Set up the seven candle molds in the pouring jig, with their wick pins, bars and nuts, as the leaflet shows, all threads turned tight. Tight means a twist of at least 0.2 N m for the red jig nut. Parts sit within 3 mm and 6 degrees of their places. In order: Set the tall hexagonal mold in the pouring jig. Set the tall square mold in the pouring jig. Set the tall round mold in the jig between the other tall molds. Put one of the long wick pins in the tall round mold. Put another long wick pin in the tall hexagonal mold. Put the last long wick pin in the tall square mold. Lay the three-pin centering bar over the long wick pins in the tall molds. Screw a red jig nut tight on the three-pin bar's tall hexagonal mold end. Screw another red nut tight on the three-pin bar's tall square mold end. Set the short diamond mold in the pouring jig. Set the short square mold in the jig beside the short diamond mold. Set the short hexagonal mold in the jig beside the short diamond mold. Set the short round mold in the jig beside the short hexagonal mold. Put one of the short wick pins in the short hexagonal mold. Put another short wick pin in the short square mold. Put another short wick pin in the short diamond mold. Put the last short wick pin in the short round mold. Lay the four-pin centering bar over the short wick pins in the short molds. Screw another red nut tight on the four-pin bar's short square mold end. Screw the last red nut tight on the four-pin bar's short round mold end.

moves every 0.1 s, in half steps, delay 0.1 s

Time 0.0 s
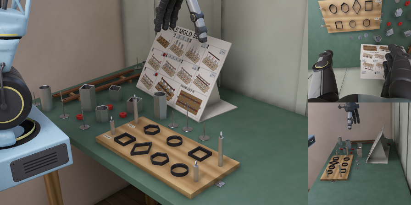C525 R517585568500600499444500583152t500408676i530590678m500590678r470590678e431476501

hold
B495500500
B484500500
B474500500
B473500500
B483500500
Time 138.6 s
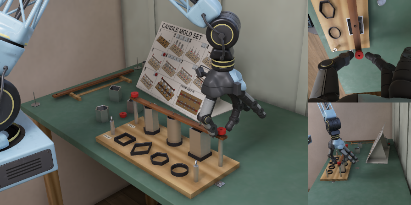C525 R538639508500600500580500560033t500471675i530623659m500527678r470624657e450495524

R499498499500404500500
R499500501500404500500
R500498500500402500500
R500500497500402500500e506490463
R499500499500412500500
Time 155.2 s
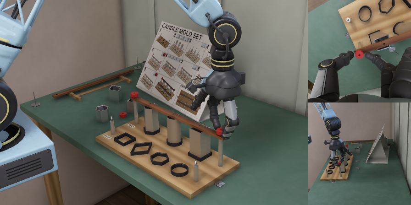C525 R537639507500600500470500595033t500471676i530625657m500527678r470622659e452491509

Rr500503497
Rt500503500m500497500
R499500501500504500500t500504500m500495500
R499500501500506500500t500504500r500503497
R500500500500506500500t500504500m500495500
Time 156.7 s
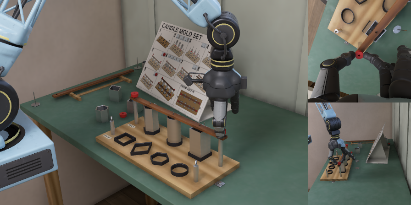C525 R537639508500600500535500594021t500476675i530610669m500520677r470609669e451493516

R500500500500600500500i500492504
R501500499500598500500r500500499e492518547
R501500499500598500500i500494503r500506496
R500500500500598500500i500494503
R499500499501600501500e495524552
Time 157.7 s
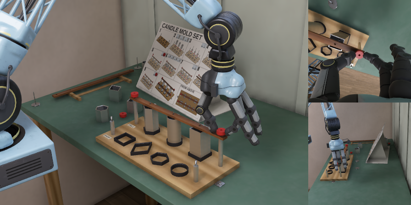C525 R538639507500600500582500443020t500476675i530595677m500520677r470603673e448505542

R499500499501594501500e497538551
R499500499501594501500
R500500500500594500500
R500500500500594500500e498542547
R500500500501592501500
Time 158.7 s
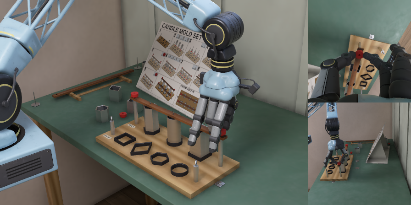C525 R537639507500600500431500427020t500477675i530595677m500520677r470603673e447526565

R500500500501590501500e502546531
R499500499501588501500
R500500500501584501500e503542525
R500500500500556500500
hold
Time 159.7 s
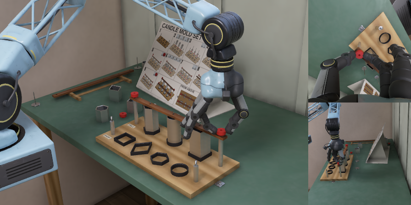C525 R537639507500600500400500509020t500477675i530595677m500520677r470603674e447539574

R500500500500488500500
R500500500500462500500t500500499m500500499r500501500
R499498499500432500500t500499500m500500499r500498501e497468480
R500498500500414500500t500497500i500504498m500504500r500502499
R500500500500410500500t500497500
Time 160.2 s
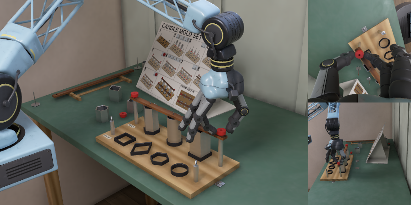C525 R537639507500600500402500481025t500474675i530595677m500522677r470603673e447535571

R500500500499410499500m500503500e498458472
R499498499499410499500i500514492r500512492
R499498501499410499500i500517490m500501501e498460469
R500498500500408500500i500516490m500501501r500515489
R501500499500406500500i500514489r500510492e502458462
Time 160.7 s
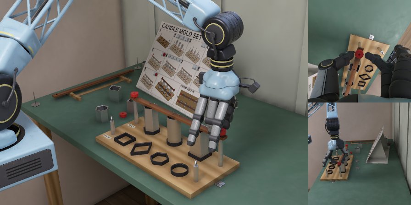C525 R537639507500600500447500415031t500471676i530608669m500526677r470612668e447523563

R501498499499406499500i500510492r500509492
R500498500499406499500i500508494r500505496
R499498501500406500500r500505496e501460458
R501500499500406500500r500505496
R501500501500406500500
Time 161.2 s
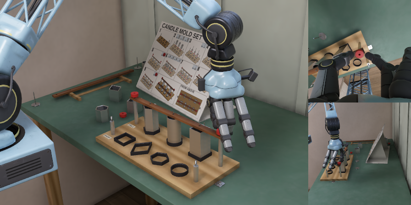C525 R537639507500600500531500405032t500471676i530624657m500526678r470622660e447512552

R501498501499406499500e501464452
R500498500499404499500
R500500500500402500500e503470452
R500500500500402500500
R500500500500402500500
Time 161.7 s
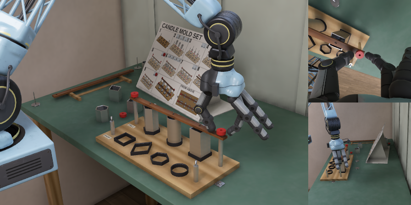C525 R537639507500600500593500464032t500471676i530624657m500526678r470625657e448503539

R499498501500402500500e505474451
R500498500500402500500
R499500501500402500500
R500500500500402497500e503480455
R499498499501402499500
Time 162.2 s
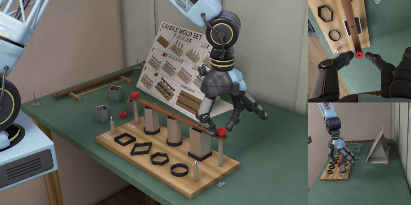C525 R537639508500600500586500552032t500471676i530624657m500526678r470625657e450496526

R499498501500402500500
R500500500499402499500
R500500500499402499500e505490462
R499500499500402500500
R499500499500402500500
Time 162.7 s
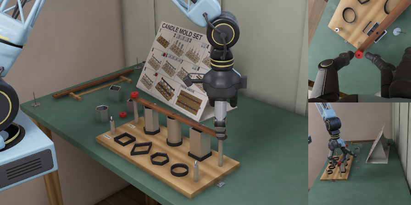C525 R537639508500600500512500599032t500471676i530624657m500526678r470625657e451492514

R499500499500420500500
R500498500500458500500
R500500503
R500502500500500500500
hold
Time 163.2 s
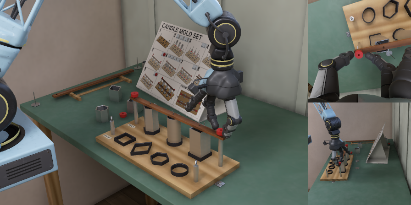C525 R537639508500600500458500591032t500471676i530624657m500526678r470625657e452491507

hold
R501500499500504500500t500502500m500497500
R500500497500506500500t500504500m500495500
R500500497500506500500m500495500
R500500500500506500500t500504500m500495500
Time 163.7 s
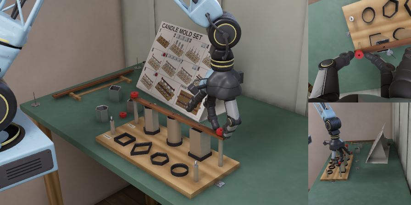C525 R537639507500600500460500592028t500473675i530624657m500524678r470625657e452491508

R500500500t500504500
R500500500500504500500t500502499m500495498r500499500
R500500500500506500500t500508497i500497503m500486495r500496504
R500500500500512500500t500513495i500493506m500478491r500493506e498502513
R500500500500544500500t500514495i500493506m500478491r500492506
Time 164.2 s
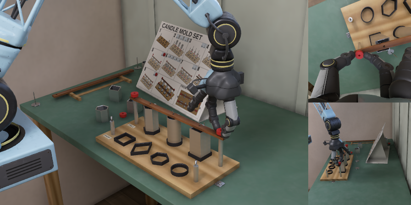C525 R537639507500600500464500593022t500476675i530624658m500520678r470623658e452491508

R500500500500576500500t500514495i500492506m500477491r500492506
R500498500500594500500i500492506m500478491r500492506
R501500499500598500500i500492506m500479491r500492505e494512542
R501500499501598501500t500513496i500492505r500492505
R501498499501600501500t500512496i500493505m500480492r500492505e494514548
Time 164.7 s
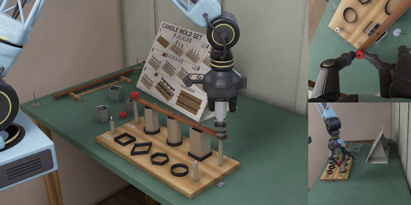C525 R537639507500600500528500596020t500477675i530612667m500520678r470611668e451493516

R501500499500602500500i500495503r500492505
R501500499500602500500t500511496i500496502m500481492r500492505
R501500499500602500500i500499500m500481493r500494503
R500500497500602500500i500498501m500482493e494524554
R500500497500600500500t500510497i500496502r500498501
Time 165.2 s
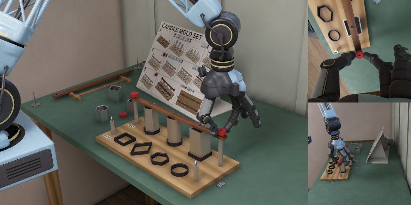C525 R537639507500600500594500535020t500477675i530604672m500520678r470599675e450497528

R500500497500598500500r500497501
R500500497501598501500i500496502e495532552
R500500497501598501500
R499500499499596501500i500497501m500484494
R497500497500596500500t500510497e495536552
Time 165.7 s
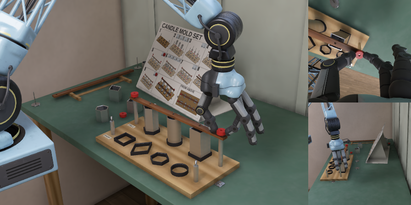C525 R538639507500600501585500447020t500476675i530599675m500520678r470595676e448505542

R497500497500596500500i500497501
R496500499501596501500t500509497i500497501m500485494
R497500500501594501500e499542548
R497500500501592501500
R497500500499592501500
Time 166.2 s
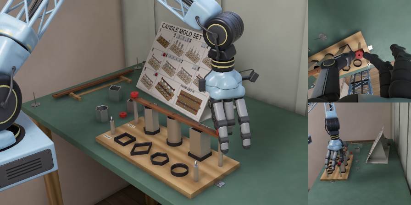C525 R538639507500600501513501401020t500476676i530595676m500520678r470595676e447514555

R497500500499592501500e498546544
R496500501501592501500
R497502500501592501500e501548538
R499500501501592501500
R497500503499590501500
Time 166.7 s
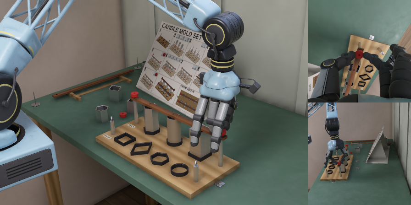C525 R537639507500600501434501425020t500476676i530595676m500519678r470595676e447526565

R499500501501590501500e500544531
R499500501501588501500
R499500501501582501500t500510496m500484494
R499500501500552500500e501526516
R500500503500520500500
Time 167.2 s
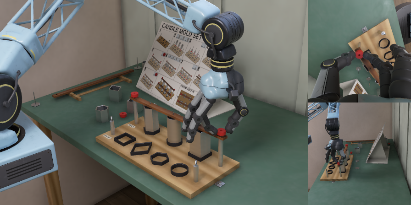C525 R537639507500600500400500496020t500476676i530594676m500520678r470595676e447537573

R500500503
Rt500512496m500482493
Rt500509497m500486495
R499500501500498500500t500503499m500495498
R500500500500496500500t500499500m500501500
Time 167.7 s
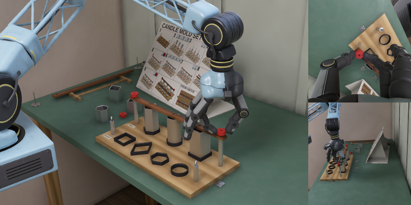C525 R537639507501600500400501505020t500476675i530594676m500520678r470595676e447539574

R500498500500494500500
R500498500501488501500t500499500m500501500
R500498500500460500500t500499500
R500498500500428500500t500497500m500503500e499468482
R500498500499412499500t500496500m500503500
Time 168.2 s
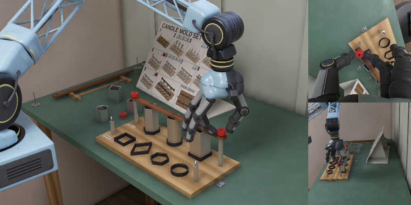C525 R537639507500600500401501483024t500474675i530594676m500522678r470595676e447536572

R501500499499410499500t500498500i500507497m500504500r500507497
R500502497499410499500i500518490m500503500r500517491e499460470
R501502499500410500500i500520489r500520488
R500504500499410501500t500499500i500518488r500519487
R500504500499410499500i500513490r500514490e500460466
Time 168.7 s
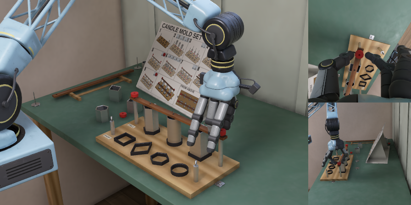C525 R537639507500600500446500416031t500472676i530614666m500526678r470612667e447525565

R500504500499412499500i500505495r500509493
R500502500500442500500i500507494r500505496
R501500499500476500500i500507494
Rr500501499
Ri500505496
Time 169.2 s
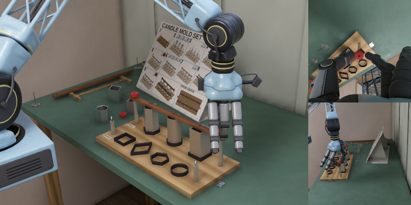C525 R538640507500600500495500400032t500471676i530622660m500526678r470624657e448518557

Rt500501500i500502498m500498500
R500500500500504500500t500504500m500495500
R499500501500506500500m500495500
R499500501500506500500t500504500m500495500
R500500500500506500500t500504500m500495500
